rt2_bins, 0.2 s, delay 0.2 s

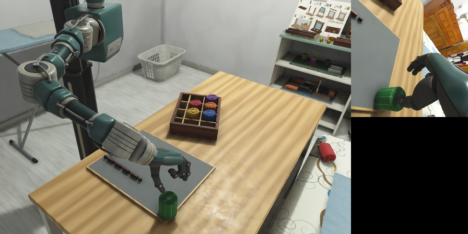R 548 -532 106, 29 -11 -95, 56 83 7, 57, tips 16 13 124, 21 86 125, 4 85 126, -10 40 66, -21 39 59. Base. Camera 688 -1043 689, -21 80 -56, 96 28 4

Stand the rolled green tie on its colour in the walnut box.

0 128 126 128 128 127 125 102 128 128 128 128 128 128 128 128 128 128 128 128 128 128 128 128 128 128
